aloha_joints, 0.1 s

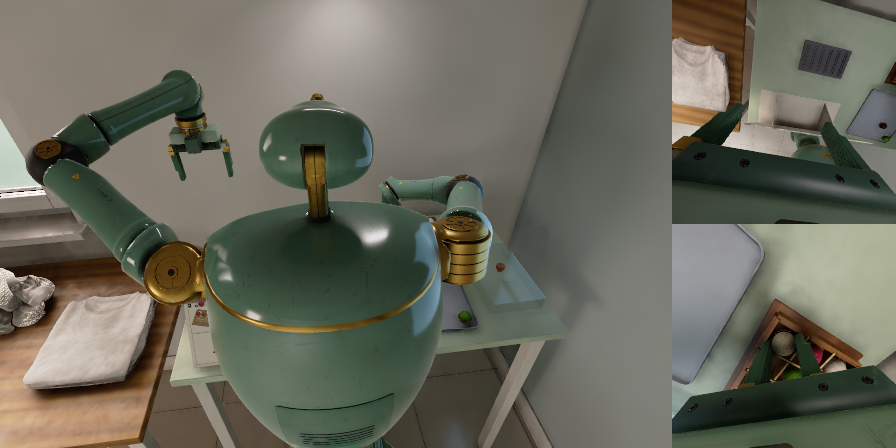R joints 82 29 -107 64 -112 77 -124, 550 -242 46, 0 0 -100, 66 75 0, 31. L joints 137 51 -112 101 159 -121 88, 425 277 433, 0 0 -100, 0 -100 0, 110. Torso joints 416. Base. Camera -433 5 891, 79 -5 -61, -9 -100 -3
[2.395, 0.885, -1.953, 1.756, 2.783, -2.107, 1.536, 1.00, 1.423, 0.513, -1.863, 1.112, -1.950, 1.340, -2.165, 0.28, 0.416, 0.000, 0.000, 0.000]

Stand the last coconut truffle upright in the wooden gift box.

[2.394, 0.884, -1.953, 1.755, 2.783, -2.107, 1.535, 1.00, 1.421, 0.510, -1.862, 1.107, -1.949, 1.339, -2.167, 0.25, 0.416, 0.000, 0.000, 0.000]
